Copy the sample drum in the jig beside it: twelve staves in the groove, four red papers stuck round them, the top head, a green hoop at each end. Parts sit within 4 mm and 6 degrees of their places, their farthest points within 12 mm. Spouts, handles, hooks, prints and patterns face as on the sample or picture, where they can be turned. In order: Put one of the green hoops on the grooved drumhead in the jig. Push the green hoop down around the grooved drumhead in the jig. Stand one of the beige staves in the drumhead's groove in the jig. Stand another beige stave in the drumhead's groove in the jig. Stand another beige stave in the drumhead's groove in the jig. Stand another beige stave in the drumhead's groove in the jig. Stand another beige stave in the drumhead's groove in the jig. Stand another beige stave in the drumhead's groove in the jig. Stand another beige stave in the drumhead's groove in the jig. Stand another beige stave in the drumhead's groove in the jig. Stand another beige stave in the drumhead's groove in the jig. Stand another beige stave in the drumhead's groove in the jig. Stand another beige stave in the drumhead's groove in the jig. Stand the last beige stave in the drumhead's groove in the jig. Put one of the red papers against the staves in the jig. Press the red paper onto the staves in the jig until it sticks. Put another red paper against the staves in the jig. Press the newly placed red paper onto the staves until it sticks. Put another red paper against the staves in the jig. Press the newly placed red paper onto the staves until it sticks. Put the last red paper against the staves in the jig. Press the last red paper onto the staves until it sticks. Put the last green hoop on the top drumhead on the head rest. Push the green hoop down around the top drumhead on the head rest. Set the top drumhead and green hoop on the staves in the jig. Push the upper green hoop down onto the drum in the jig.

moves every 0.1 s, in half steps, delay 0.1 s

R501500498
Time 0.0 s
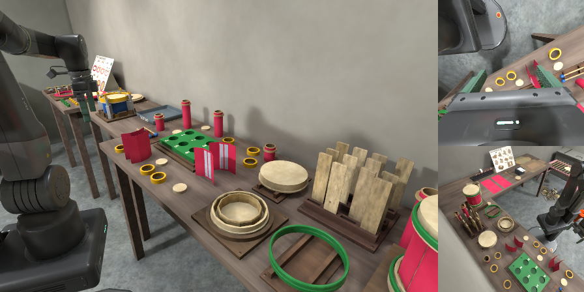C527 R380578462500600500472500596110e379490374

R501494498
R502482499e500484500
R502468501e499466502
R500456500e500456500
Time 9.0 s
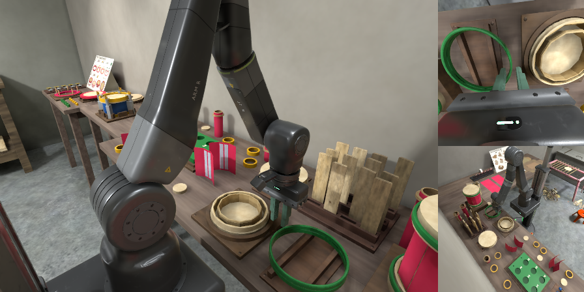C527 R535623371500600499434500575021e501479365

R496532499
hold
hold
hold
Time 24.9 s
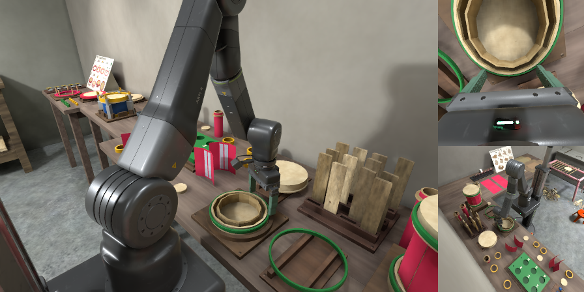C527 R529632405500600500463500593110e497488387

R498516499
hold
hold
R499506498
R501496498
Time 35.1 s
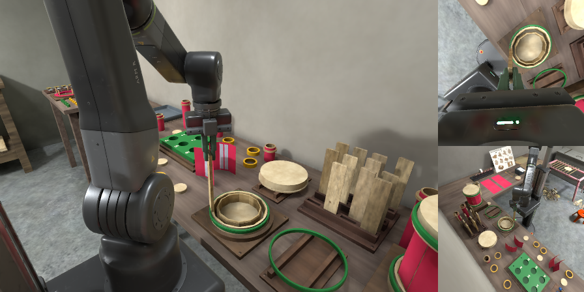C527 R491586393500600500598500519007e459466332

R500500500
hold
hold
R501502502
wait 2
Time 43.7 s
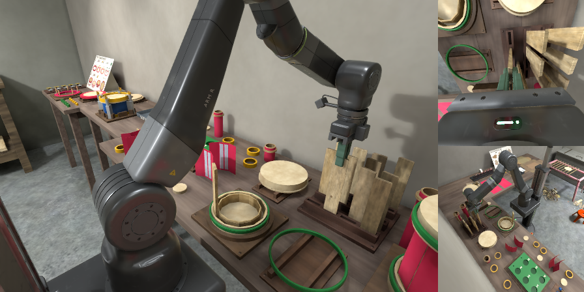C527 R581591396500600500575500567007e508483367

R457436492
R430464489
R407490484
R389504481
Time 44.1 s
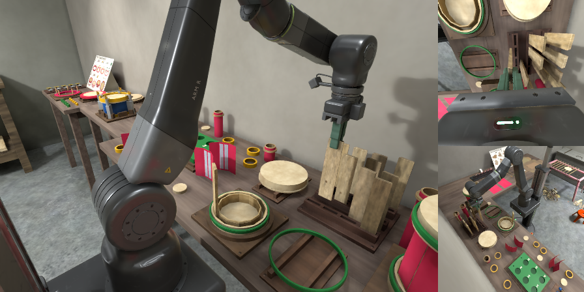C527 R572579395500600500575500567007e497476361

R379510480
R375512479
R377512480
R377512478500502500500
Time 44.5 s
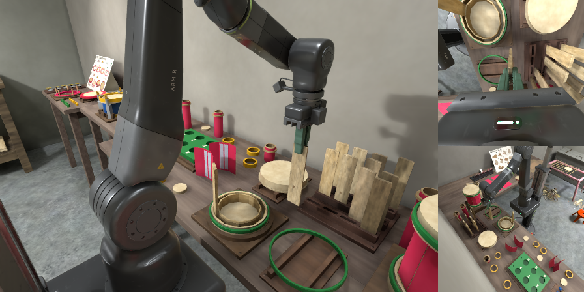C527 R547581390500600500575500567007e480469353

R377512478
R377512480
R381512481
R387512480
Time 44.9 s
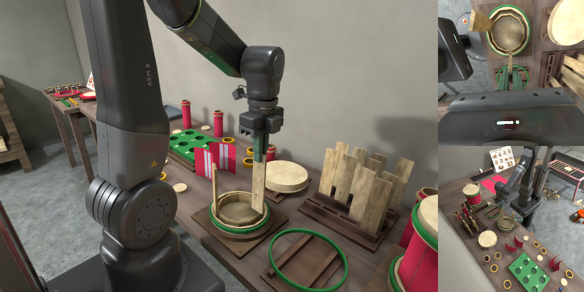C527 R520584386501600499575500566007e464466340

R403510483
R427506487
R456504494
R484502499
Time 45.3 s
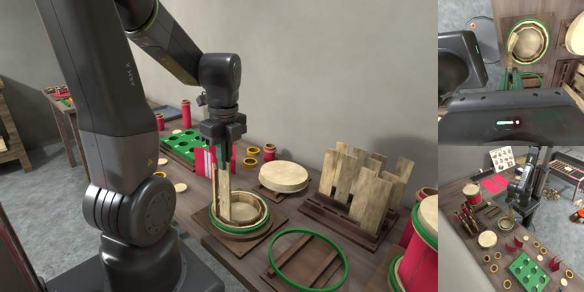C527 R499586382501600499575500566007e456466327

R498500501
hold
hold
hold
hold
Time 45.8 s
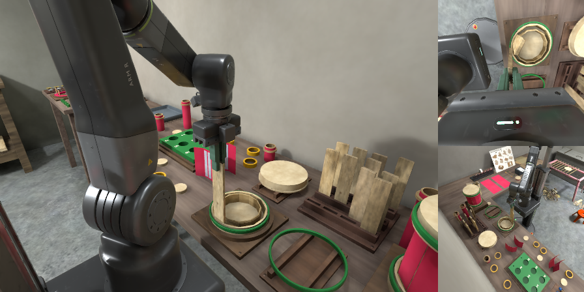C527 R497586382500600499575500566007e456466326

R501500502
hold
R502500501
hold
hold
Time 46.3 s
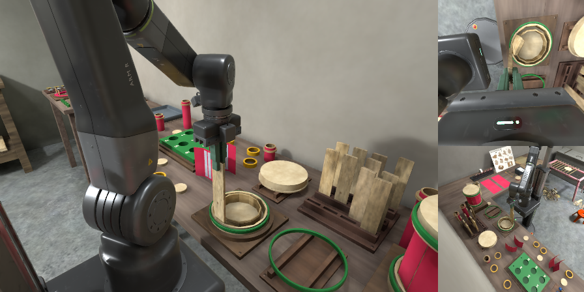C527 R497586382500600499575500566007e456466326

R502504513
R506510523
R505514520
R503516511
R501524502
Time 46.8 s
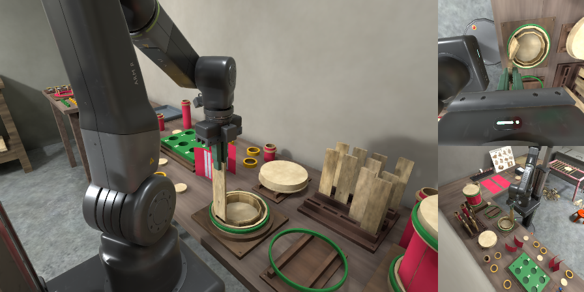C527 R498588385500600499575500566007e458466331

R500534500
R500536500
R500530500
R500518500
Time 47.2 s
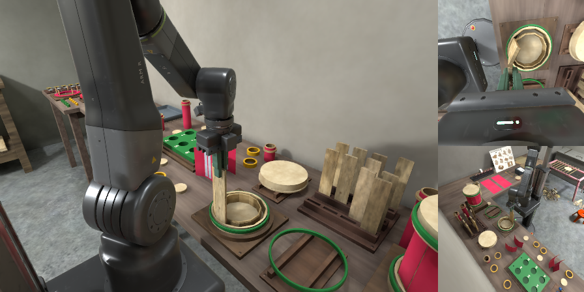C527 R498595386500600499575500566007e461466338

hold
hold
R500500500500500500510
hold
hold
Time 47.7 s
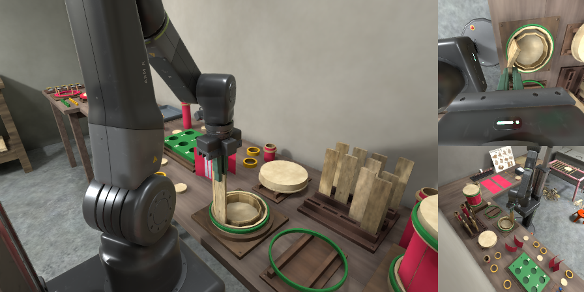C527 R498597386500600499575500566007e462466341

hold
hold
hold
R500498500
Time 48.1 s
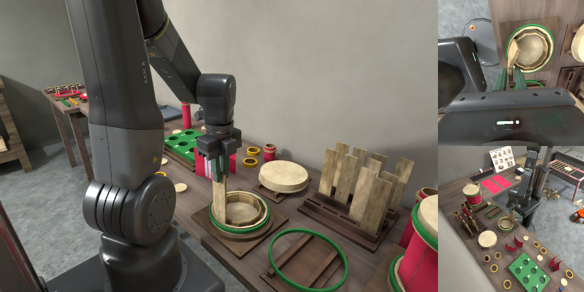C527 R498597386500600499575500566017e462466341

R500492500
R500486500
R501474498
R502466499
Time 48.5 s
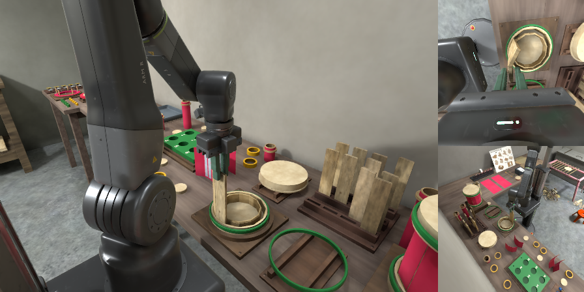C527 R498595386500600499575500566017e461466339

R515464504
R536470512
R568482525
R594496535
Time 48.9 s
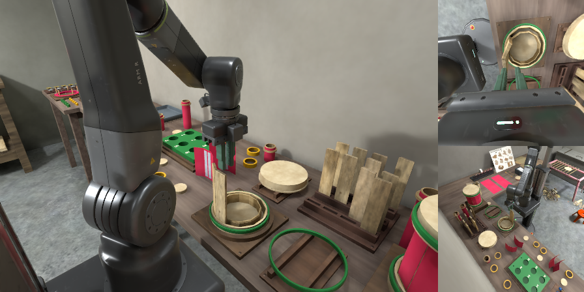C527 R503588388500600500575500566017e460466335

R613502540
R621502543500500500500
R620502545
R620502545
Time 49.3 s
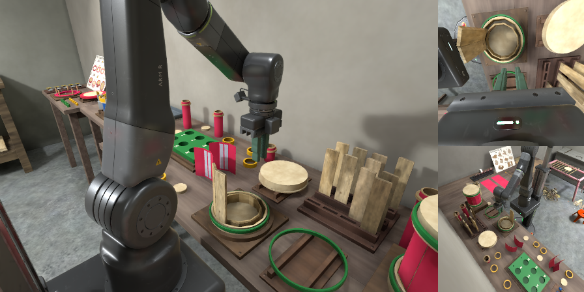C527 R528588397499600499575501566017e472468351

R621502543
R621502543
R620502545
R620502545501498498500
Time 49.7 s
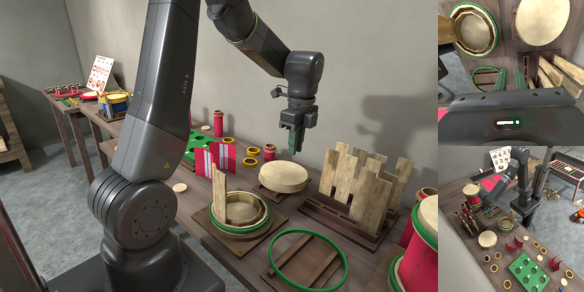C527 R554588407499600499575501566017e489475365

R615500541
R606500538
R585500530
R559500521
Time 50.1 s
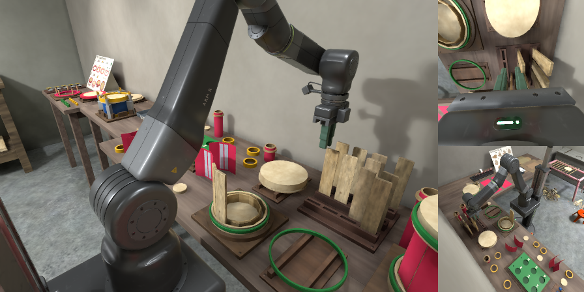C527 R579589416500600499575501567017e506485375

R528498510
R508498502
R498498499502500501500
hold
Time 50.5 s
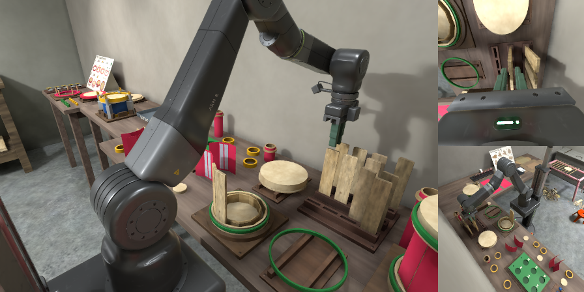C527 R585589418500600499575500567017e511490378

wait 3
R496498499
hold
R497498497
hold
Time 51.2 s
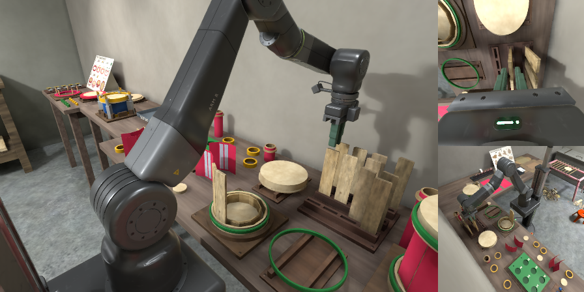C527 R584589418499600500575500567017e511490377

hold
R498498499
R498510499
R497530497
R497544497
